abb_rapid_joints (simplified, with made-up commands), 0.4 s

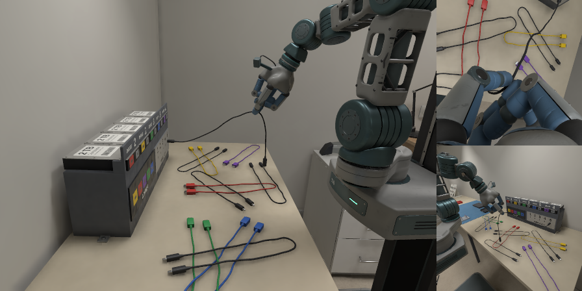R joints -41 124 -11 123 -34 44 65, 372 -198 258, 44 -24 -87, -48 -88 0, 0, tips 0 -7 156, -23 0 96, 0 11 156, 16 0 126. Torso joints 580. Base. Camera 574 665 434, -9 -94 -33, -100 8 3
MoveAbsJ [-41.3,124.1,-10.8,123.2,-33.9,43.7,64.7], v10, fine, tool0;
g_MoveTo 0.0;
Set_thumb [0.0,-7.0,156.1];
Set_index [-22.9,0.0,95.7];
Set_middle [0.0,11.2,156.0];
Set_ring [15.9,0.0,125.5];
Set_torso [580.3];
Set_base [0.0,0.0,0.0];

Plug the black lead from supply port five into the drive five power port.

Set_thumb [0.0,9.2,146.2];
Set_index [-23.7,0.0,97.1];
Set_middle [0.0,-9.5,142.7];
Set_ring [20.4,0.0,120.2];
Set_base [-0.1,0.0,0.0];
